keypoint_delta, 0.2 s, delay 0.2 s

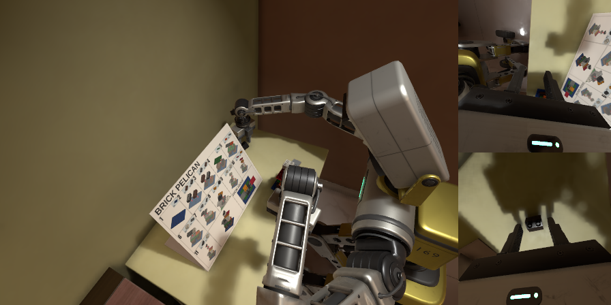R 4 827 816, 0 100 0, 73 0 68, 51. L 105 611 280, 0 100 0, -81 0 58, 39. Base. Camera 851, -6 73 68, 100 8 0

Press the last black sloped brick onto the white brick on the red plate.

R501505500499500500499501500 L500500500
